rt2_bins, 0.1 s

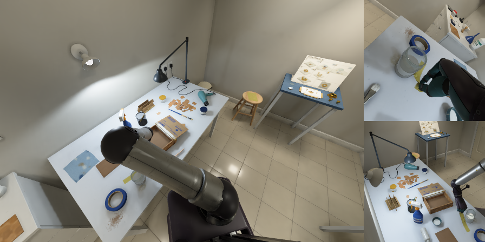R 369 340 82, 0 0 -100, -54 84 0, 0, tips 15 41 125, 16 54 126, 6 45 63, -10 43 56, -22 42 51. Base. Camera 18 140 848, 64 -14 -76, -21 -98 0

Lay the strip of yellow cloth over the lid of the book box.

0 128 128 128 128 128 128 255 128 128 128 128 128 128 128 128 128 128 128 128 128 128 128 128 128 128
